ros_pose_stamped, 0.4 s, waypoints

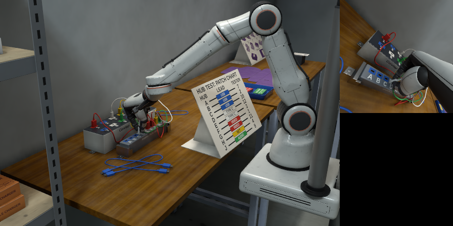R 646 130 955, 7 -30 -95, 97 -19 13, 0, tips 18 55 175, 23 79 178, 9 64 89, -14 61 80, -31 59 72. Base. Camera -199 1270 1560, 49 -80 -36, -85 -52 1
pose: {position: {x: 0.6462, y: 0.1303, z: 0.9547}, orientation: {x: 0.769, y: 0.620, z: -0.068, w: 0.142}}
gripper: {position: 0.0000}
thumb: {thumb_x: 0.0175, thumb_y: 0.0552, thumb_z: 0.1752}
index: {index_x: 0.0230, index_y: 0.0789, index_z: 0.1785}
middle: {middle_x: 0.0091, middle_y: 0.0636, middle_z: 0.0890}
ring: {ring_x: -0.0141, ring_y: 0.0608, ring_z: 0.0796}
little: {little_x: -0.0314, little_y: 0.0593, little_z: 0.0721}
base: {forward: 0.0000, left: 0.0000, turn_left: 0.000}

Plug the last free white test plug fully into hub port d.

pose: {position: {x: 0.6470, y: 0.1296, z: 0.9551}, orientation: {x: 0.769, y: 0.620, z: -0.069, w: 0.142}}
thumb: {thumb_x: 0.0227, thumb_y: 0.0707, thumb_z: 0.1702}
index: {index_x: 0.0265, index_y: 0.0588, index_z: 0.1715}
middle: {middle_x: 0.0090, middle_y: 0.0636, middle_z: 0.0889}
ring: {ring_x: -0.0143, ring_y: 0.0610, ring_z: 0.0795}
little: {little_x: -0.0309, little_y: 0.0593, little_z: 0.0720}
base: {forward: -0.0001, left: 0.0000, turn_left: 0.000}
